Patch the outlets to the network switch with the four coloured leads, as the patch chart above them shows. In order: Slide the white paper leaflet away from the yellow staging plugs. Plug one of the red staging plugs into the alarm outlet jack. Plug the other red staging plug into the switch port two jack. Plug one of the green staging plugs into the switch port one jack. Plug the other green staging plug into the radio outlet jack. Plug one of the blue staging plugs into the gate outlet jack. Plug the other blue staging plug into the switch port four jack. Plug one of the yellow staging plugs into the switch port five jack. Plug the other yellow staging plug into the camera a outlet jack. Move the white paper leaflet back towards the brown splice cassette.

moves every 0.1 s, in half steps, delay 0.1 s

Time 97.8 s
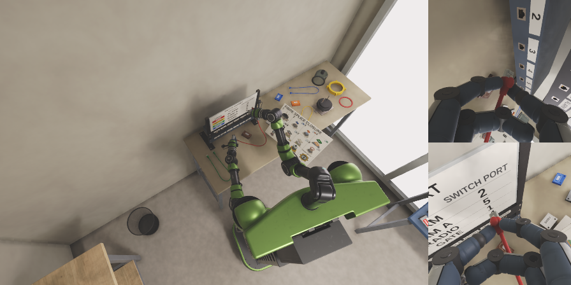C563 R560839479488573567599508510000t500486647i512508643m488478597e612846378 L527899456518563575494424565000t500516648i512495641m488521597e528860318

R500588500493470510500 L471502486507524537500
R502590501493472514500 L471506486505524536500
R500592500492474516500 L473510487505526536500
R500592500491476518500 L475514488501526534500
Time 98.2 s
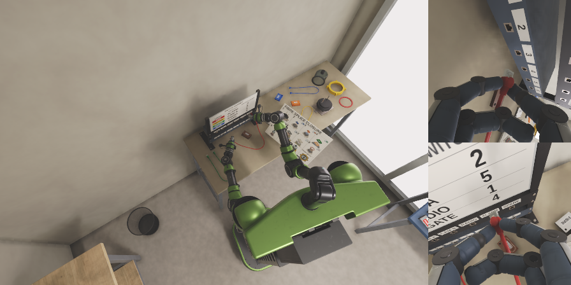C563 R560853480473575561596513525000t500486647i512508643m488478597e618849375 L523900454515564575517423562000t500516648i512495641m488521597e526860317

R500592500490480522500 L478518491499528535500
R500590500490484524500 L480520495497528534500
R500582500491488522500 L486524498496530531500
R500570500490490520500 L487524498493528528500
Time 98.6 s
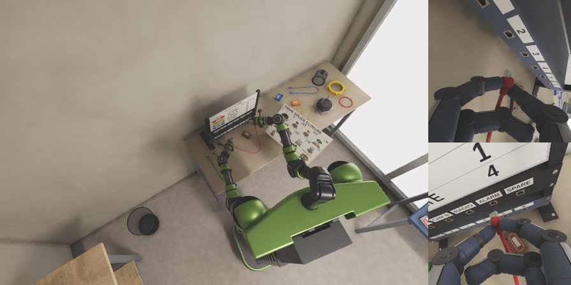C563 R559872480455573551588529537000t500486647i512508643m488478597e622850375 L518904452513567573546431556000t500516648i512495640m488521597e524859319

R500552500493494514500 L488522506492526525500
R501534498495496511500 L489518510492522521500
R501516498 L488510516496516513500
L488506516498510508500
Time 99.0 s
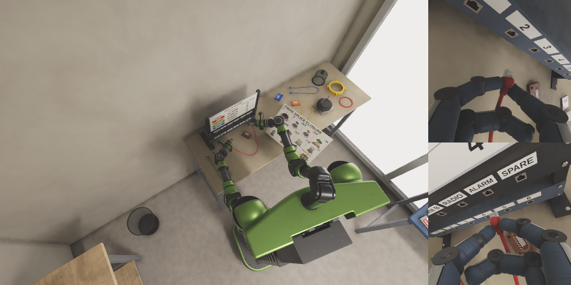C563 R559881480446570546584538539000t500486647i512508643m488478597e623850376 L516908454514572568564441550000t500516648i512495640m488521597e521856325

L490502515
L492498512499502502500
hold
hold
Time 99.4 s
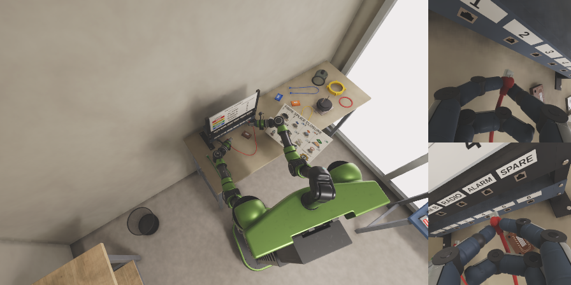C563 R559881480446570546584539539000t500486647i512508643m488478597e623849376 L514909456514573567567443548000t500516648i512495640m488521597e519854330

hold
L496498505
L490500511
L484500519498500499500
